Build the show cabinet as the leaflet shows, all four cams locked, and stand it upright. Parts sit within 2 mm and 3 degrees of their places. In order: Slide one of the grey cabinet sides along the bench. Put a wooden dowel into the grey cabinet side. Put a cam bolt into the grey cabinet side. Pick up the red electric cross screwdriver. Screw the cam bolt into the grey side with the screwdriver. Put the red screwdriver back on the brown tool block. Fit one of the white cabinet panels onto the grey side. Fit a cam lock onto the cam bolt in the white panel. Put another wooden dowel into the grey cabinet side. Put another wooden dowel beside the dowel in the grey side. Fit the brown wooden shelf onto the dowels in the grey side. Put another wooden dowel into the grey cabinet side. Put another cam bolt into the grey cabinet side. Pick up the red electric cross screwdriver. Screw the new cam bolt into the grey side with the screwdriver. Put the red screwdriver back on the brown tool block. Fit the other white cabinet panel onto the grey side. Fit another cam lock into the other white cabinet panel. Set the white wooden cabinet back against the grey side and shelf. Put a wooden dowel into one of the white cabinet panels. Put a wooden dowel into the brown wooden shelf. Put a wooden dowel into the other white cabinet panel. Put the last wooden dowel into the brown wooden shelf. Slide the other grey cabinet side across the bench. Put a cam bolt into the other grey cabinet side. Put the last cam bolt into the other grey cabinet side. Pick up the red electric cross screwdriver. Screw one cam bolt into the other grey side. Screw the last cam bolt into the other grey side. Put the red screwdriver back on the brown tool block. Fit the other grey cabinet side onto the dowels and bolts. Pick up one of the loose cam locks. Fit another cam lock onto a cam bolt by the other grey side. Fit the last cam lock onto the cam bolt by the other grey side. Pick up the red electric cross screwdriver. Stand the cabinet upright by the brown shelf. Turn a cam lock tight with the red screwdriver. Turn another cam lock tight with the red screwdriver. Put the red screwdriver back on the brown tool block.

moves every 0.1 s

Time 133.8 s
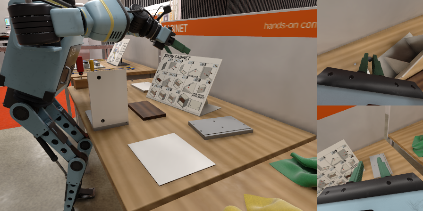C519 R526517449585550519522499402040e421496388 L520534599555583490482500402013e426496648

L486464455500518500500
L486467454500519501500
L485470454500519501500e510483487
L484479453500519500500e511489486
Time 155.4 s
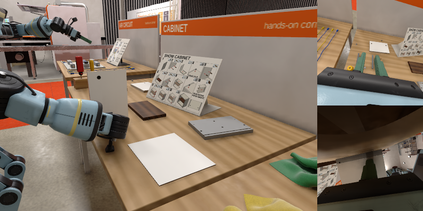C519 R443589440458535584411500455000e404535365 L386517612580550534539500408027e266499598

R498500504
hold
hold
R504500491
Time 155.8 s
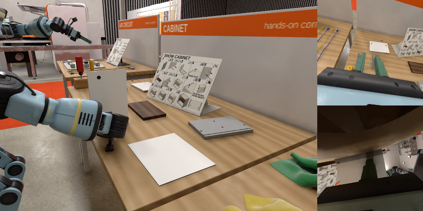C519 R443589441458535584411500455000e404535365 L386517612580550534539500408027e266499598

R509500481
R512500477
R510500479
R506500487
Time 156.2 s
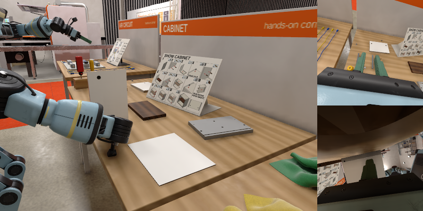C519 R447589433458535584411500455000e405535366 L386517612580550534539500408027e266499598

hold
hold
R501493500
R501485499
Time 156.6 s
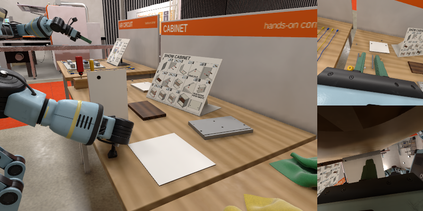C519 R448588432458535584411500455000e405534366 L386517612580550534539500408027e266499598

R500482499
R499484500
R500490500
hold
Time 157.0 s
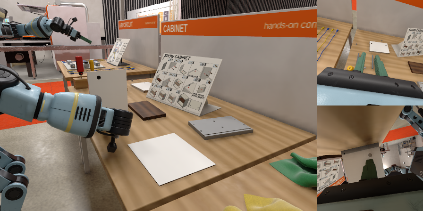C519 R448582431458536584410500455000e404531362 L386517612580550534539500408027e266499598

hold
hold
B503498500
B511493500
B522486500
